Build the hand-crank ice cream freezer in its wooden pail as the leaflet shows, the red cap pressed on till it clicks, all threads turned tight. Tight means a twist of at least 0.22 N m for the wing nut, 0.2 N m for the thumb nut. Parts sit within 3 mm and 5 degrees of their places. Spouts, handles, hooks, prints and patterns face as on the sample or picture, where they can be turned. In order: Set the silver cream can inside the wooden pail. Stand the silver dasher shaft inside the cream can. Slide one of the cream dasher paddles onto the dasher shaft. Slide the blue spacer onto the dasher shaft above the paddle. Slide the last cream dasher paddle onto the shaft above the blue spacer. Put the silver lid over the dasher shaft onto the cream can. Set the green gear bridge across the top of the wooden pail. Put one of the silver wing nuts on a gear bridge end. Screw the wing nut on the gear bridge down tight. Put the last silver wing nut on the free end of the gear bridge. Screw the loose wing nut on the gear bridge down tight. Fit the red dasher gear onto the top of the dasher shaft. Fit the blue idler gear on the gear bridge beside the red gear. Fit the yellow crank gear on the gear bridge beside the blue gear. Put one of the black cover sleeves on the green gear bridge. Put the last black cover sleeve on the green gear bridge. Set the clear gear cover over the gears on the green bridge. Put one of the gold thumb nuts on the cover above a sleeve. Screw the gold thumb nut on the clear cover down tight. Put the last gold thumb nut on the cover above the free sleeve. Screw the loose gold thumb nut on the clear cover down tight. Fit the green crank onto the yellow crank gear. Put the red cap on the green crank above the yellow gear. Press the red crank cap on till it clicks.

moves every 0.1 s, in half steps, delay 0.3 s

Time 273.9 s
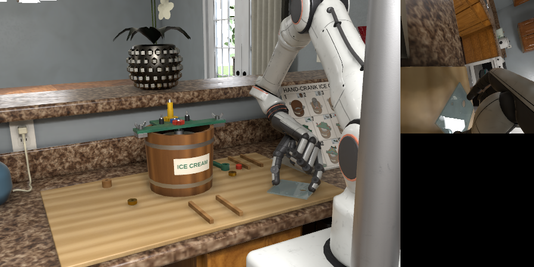C514 R564598507472585455585500448018t523541674i523598676m509563590r486559580l469559573e564486463

R499488498t498486504i498508503m500498517r500497514l501496512
Rt498483507i497512506
R501498497t498488505i497509504
Rt500502502
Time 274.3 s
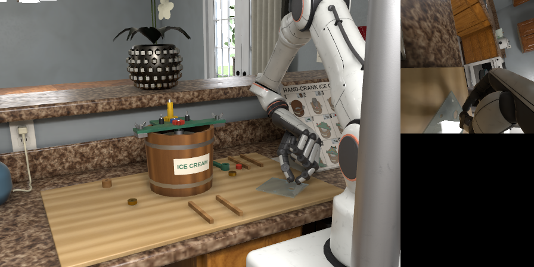C514 R564596507472585455585500448000t523556671i524582674m509563592r486559583l469558575e564485462

Rt500507500i500495500
Rt500507500
Rt500506500i500496500
Rt500504500i501495500
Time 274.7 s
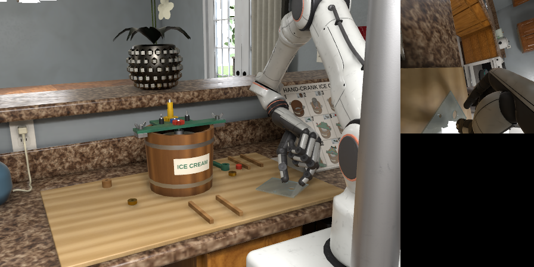C514 R564596507472585455585500448010t522546677i522591678m509562606r486557594l470556585e564485462

Rt500504500i501495500
Rt499505500i500495500
Ri500495500
Rt500505500i500495500
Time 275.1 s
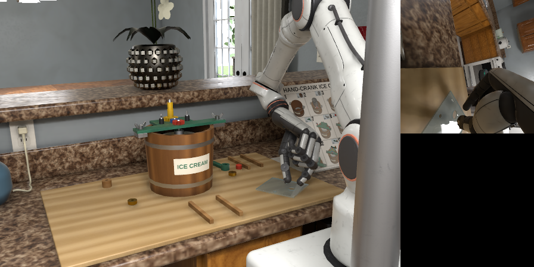C514 R564596507472585455585500448000t522552677i523585678m509562606r486557594l470556585e564485462

Rt500505500i500495500
R499496498502500499500t500493500i499503500
R499494498504500499500t500485500i499510500
R497492497509500495500t500480500i498516500
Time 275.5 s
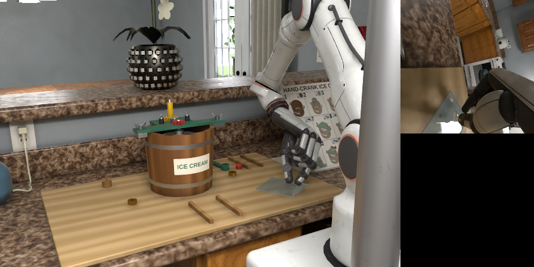C514 R564596507472585455585500448000t521558677i523579678m509562606r486557594l470556585e564485462

R494490496513502491500t500481500i499518500
R492488497517502489500t500482500i499518500
R492490497521500488500t500482500i500518500
R492494497521500488500t500482500i500517500
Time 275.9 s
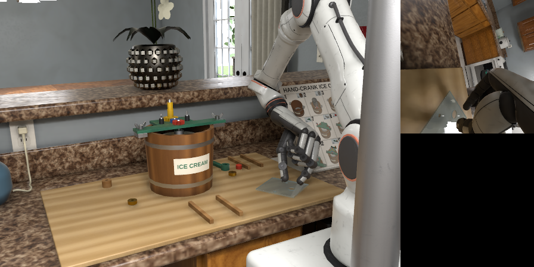C514 R563595507475588460585500447018t521539677i521594678m509562606r486557594l470556585e563482459

R492496497521502488500t500482500i500517500
R492496497521502488500t500486500i500514500
R492494495520502486500
R492494495520502486500
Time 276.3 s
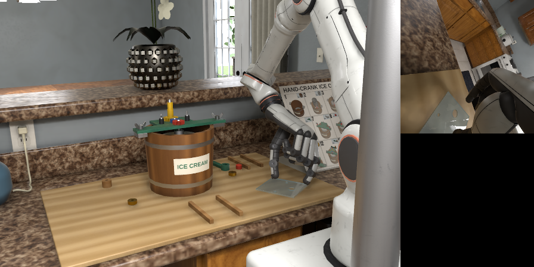C514 R562594508484595475584500446052t521516677i521617678m509562606r486557594l470556585e561476451

R492496497521502488500
R492496497519500488500
R492496495518500486500
R492498497520502486500
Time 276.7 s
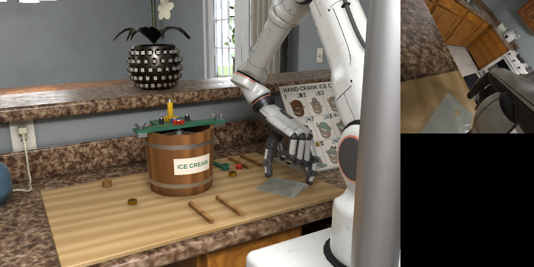C514 R560593508495600493584501445065t521508677i521625678m509562606r486557594l470556585e559472445

R492498497521502488500
R492498497521502488500
R492498497518502486500
R492498497518502486500
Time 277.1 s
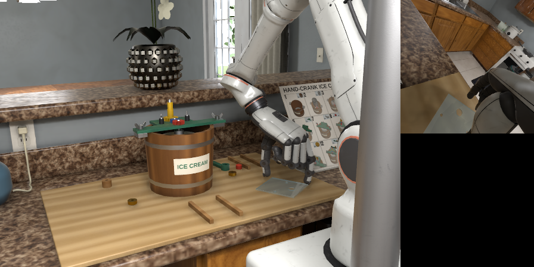C514 R559593509504600506583500445065t521508677i521625678m509562606r486557594l470556585e556470440

R492498497521502488500
R492498497521500488500
R492500495518500486500
R492500497518502486500
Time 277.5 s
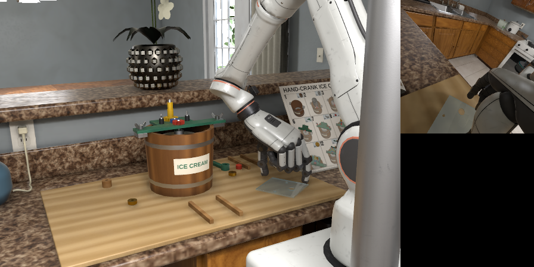C514 R557593509515596524583501444065t521508677i521625678m509562606r486557594l470556585e554468436

R492502497520502486500
R493500498517502489500
R497500497512500491500
R499500498507500495500
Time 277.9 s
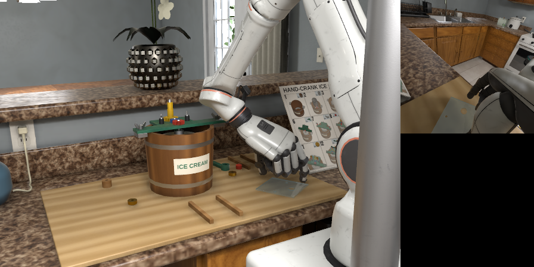C514 R555593509526589537582500443065t521508677i521625678m509562606r486557594l470556585e550469435

hold
hold
R502498499500500500500
hold
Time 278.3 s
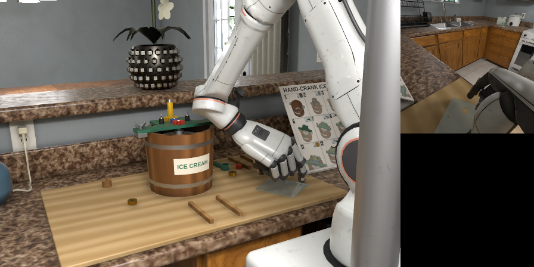C514 R555593510528587541582500443065t521508677i521625678m509562606r486557594l470556585e548469435

R504500499
R506504498
R506508500
R506510500
R506508500
R504508499
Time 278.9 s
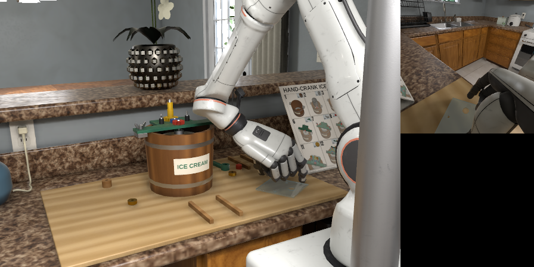C514 R556594510529587541582500443065t521508677i521625678m509562606r486557594l470556585e548470436

R502510499
R502510499
R502510499
R504510499
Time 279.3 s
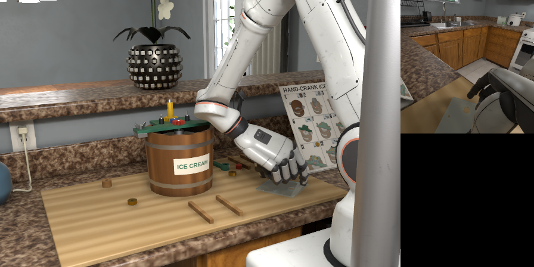C514 R556596510529587541582500443065t521508677i521625678m509562606r486557594l470556585e548470437

R504510499
R502510499
R502510499
R502498499
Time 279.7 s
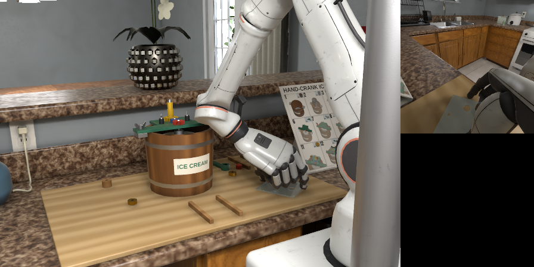C514 R557599510529587541582500443065t521508677i521625678m509562606r486557594l470556585e547471438

R502498499t500504500i500496500m500499498r500500499l501500499
Rt500511500i500490500m500499495r500500496l501500496
Rt501516500i501484500
Rt500515499i501485499m500500495r500500496l501501496
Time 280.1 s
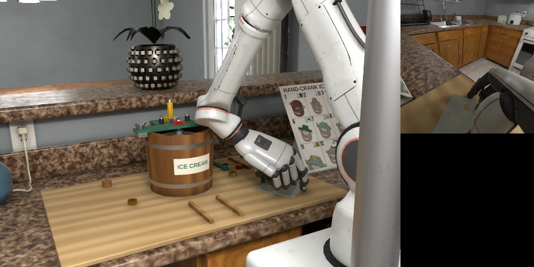C514 R557599510528587541582500443064t522508677i521625678m509562606r486557594l470556584e547472438

Rt500514499i501487499m500500495r500500496l501501496
Rr500500496
Rt500523498i501478498m500500496r500501496l500501497
Rt501528496i502473497m500500496r500501496l500501497
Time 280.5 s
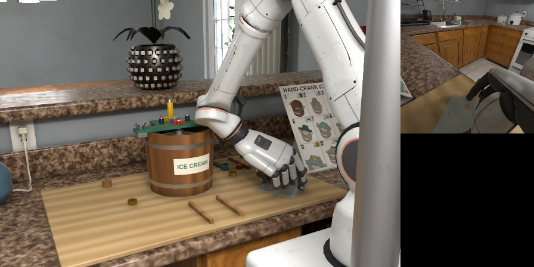C514 R557599510529587541582500443055t522514677i522619678m509562599r486557588l470557579e547472439

R502500499t501529496i502472497m500500496r500501496l500501497
Rm500500496r499501496l500501497
R502502499m500501497
Rm500501497r499502498l500501498
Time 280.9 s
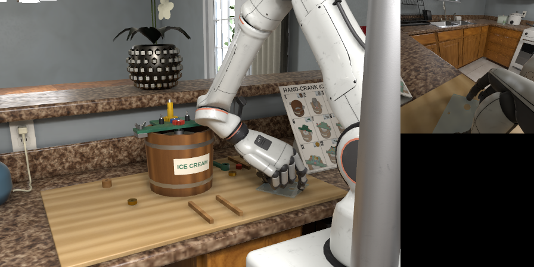C514 R557599510529587541582500443054t522515677i522619678m509562593r486558583l470558575e547472439

hold
R502500499m500502498r500502499
hold
Rr500502499
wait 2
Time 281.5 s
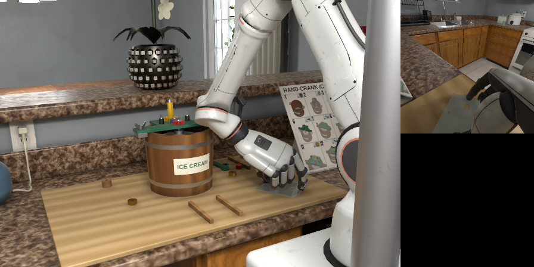C514 R557599510529587541582500443056t523515677i522619678m509564588r486561580l469559572e547472439

R502496499
R501492497
R501488497
R502484499
R502482499
R501482497
hold
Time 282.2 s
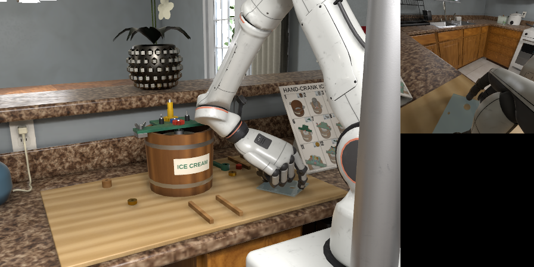C514 R557598510528587541582500443056t522515677i522619678m509564588r486561580l469559572e548471437

R502496499
hold
hold
hold
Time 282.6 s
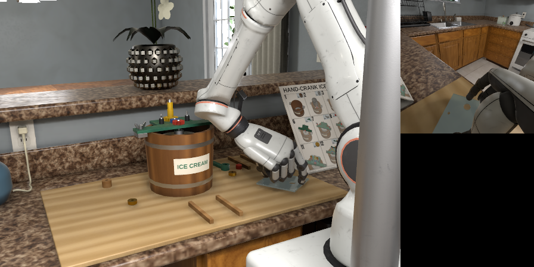C514 R557595510529587541582500443056t522515677i522619678m509564588r486561580l469559572e548470436

hold
R497488499500498500500
R496474500500494500500
R487456501500484500500
R480444499500472500500
R477438500502468499500
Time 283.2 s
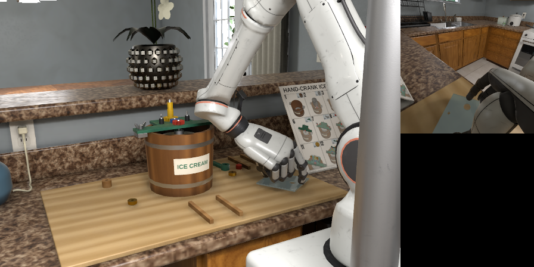C514 R556593510528587541583500444056t522515677i522619678m509564588r486561580l469559572e549469435

R473436502502466499500
R474438504500466500500
R474438504500466500500
R474438504500464500500
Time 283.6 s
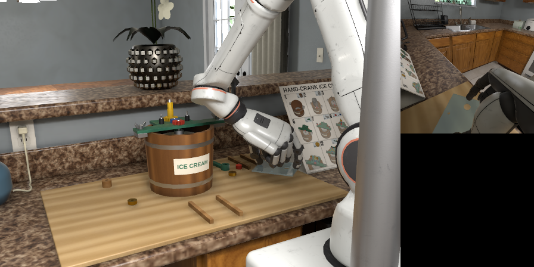C514 R550579511517587547594500466056t522515677i522619678m509564588r486561580l469559572e555463422

R472440504502464499500
R472442506502466499500
R473444508500466500500
R473448508500466500500
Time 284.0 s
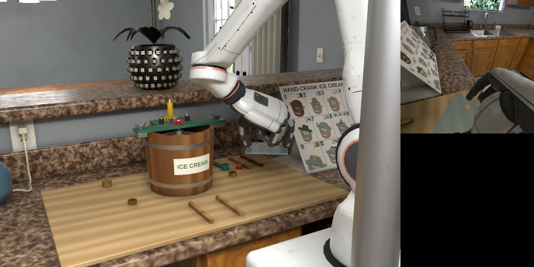C514 R543566512504587550600500493056t522515677i522619678m509564588r486561580l469559572e563459410

R471450507501466502500
R469452510501464502500
R469454510502464499500
R469458510502464499500
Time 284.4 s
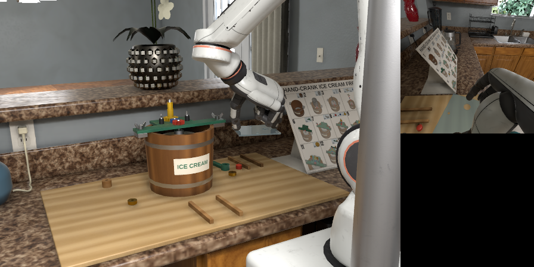C514 R535555514490587549598500520056t522515677i522619678m509564588r486561580l469559572e571457401

R469462510501466502500
R470464511501466502500
R469466514501464502500
R469468514501464502500
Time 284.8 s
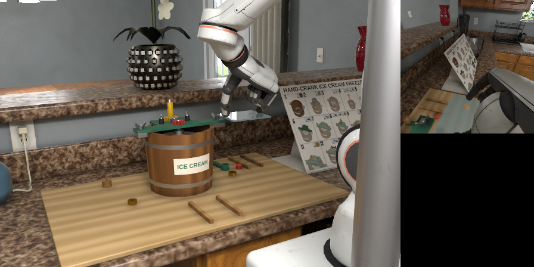C514 R528546516479587545590499543056t522515677i522619678m509564588r486561580l469559572e576458394

R468470512501464502500
R468474512501466502500
R469474514503466501500
R469478514501464502500
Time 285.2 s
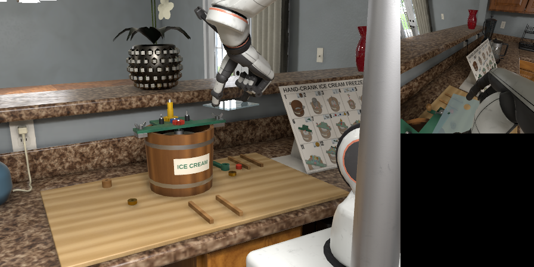C514 R519539519466587536573500568056t522515677i522619678m509564588r486561580l469559572e579458390

R468482512500464500500
R467484515501466502500
R465484514501464502500
R467486515501464502500
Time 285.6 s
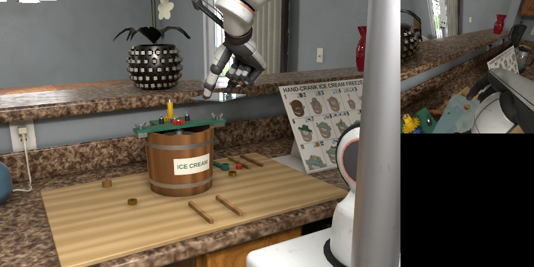C514 R512535521459587527555500584056t522515677i522619678m509564588r486561580l469559572e579458389

R469488514501466502500
R467492515501466502500
R467494515501464502500
R466496513499464503500
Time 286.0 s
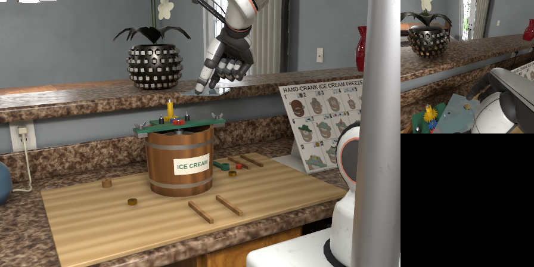C514 R504532524453587515530500595056t522515677i522619678m509564588r486561580l469559572e576458392

R466496513499464503500
R466496513501466502500
R465498514501464502500
R465498514499464503500
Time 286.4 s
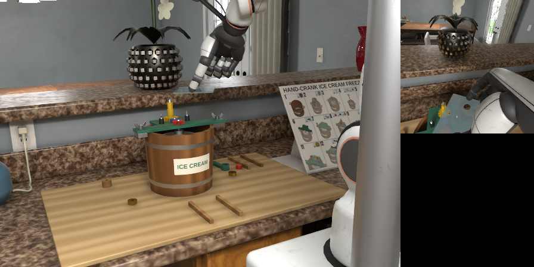C514 R496531526451587502503500600056t522515677i522619678m509564588r486561580l469559572e572457400

R465500514500466504500
R464502512500466504500
R466508511499468503500
R478516509499478503500
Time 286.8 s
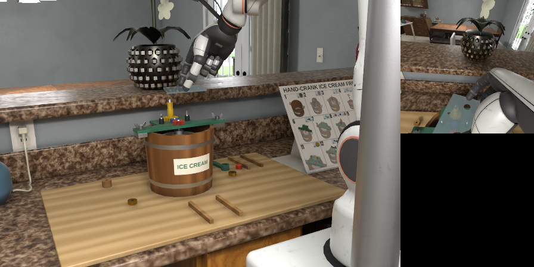C514 R488530529453588489476500597056t522515677i522619678m509564588r486561580l469559572e568459411

R491520504499490503500
R499512498
R500502496499500503500
R501500497
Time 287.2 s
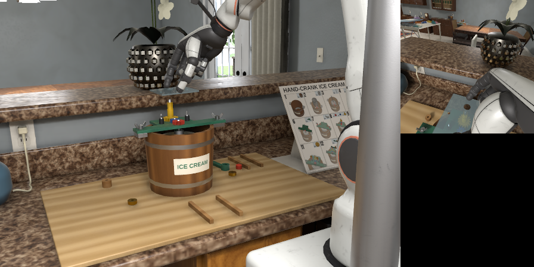C514 R482533531456587479457500590056t522515677i522619678m509564588r486561580l469559572e565461421

hold
hold
R502502499
R502508499
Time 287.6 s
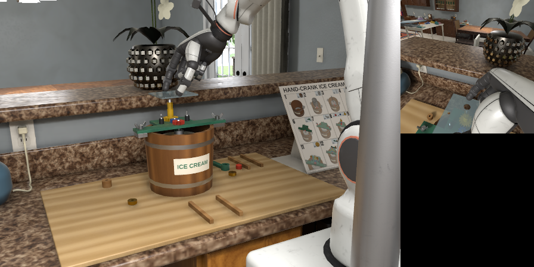C514 R482534530455587478457500590056t522515677i522619678m509564588r486561580l469559572e565461421

R502510499
R504510499
R504510499498500501500
R501510497
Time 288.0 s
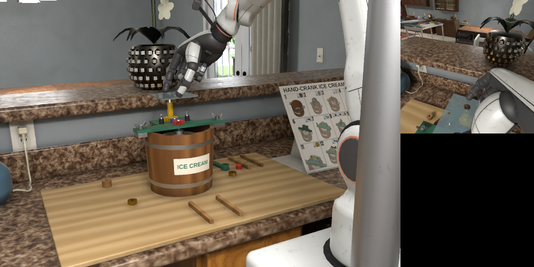C514 R482536531455587478457500590056t522515677i522619678m509564588r486561580l469559572e564461421

R501508497
R501508497
R504508499
R502508499
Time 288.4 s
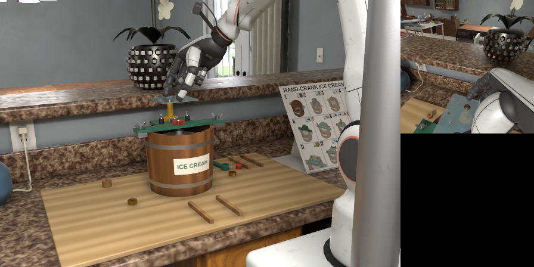C514 R482538531455586477457501590056t522515677i522619678m509564588r486561580l469559572e564461422

R502508499
R501508497
R503510497
R503510497
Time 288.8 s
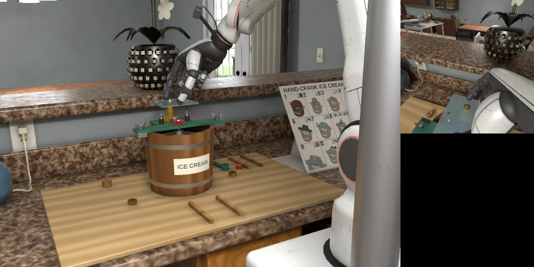C514 R482541531455586477457501590056t522515677i522619678m509564588r486561580l469559572e564461423

R502510499
hold
R501500497
hold
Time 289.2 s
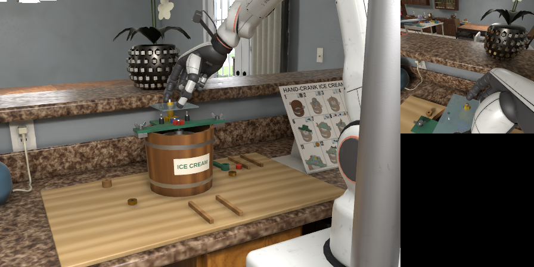C514 R482544531455586478457501590056t522515677i522619678m509564588r486561580l469559572e564462423

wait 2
R502500499
R503502497
R503506497
R504508499
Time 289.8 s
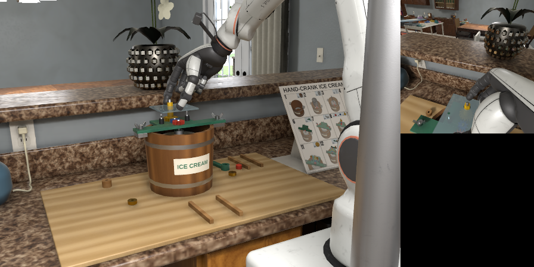C514 R482544531455586478457501590056t522515677i522619678m509564588r486561580l469559572e564462424

R502510499
R501508497
R501508497
R501510497501502502500
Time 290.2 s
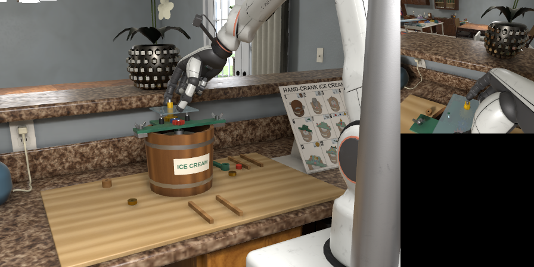C514 R482546531455586478457501590056t522515677i522619678m509564588r486561580l469559572e563462424

R501510497
R503508497
R504508499
R502508499
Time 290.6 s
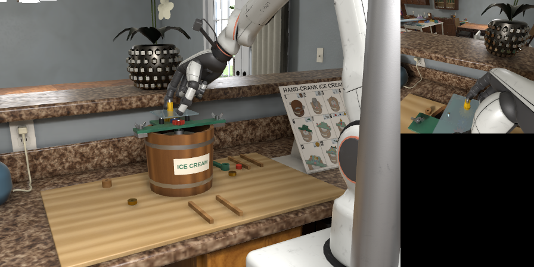C514 R482549530454586478457501590056t522515677i522619678m509564588r486561580l469559572e563462424

R502506499
R501498497
hold
hold
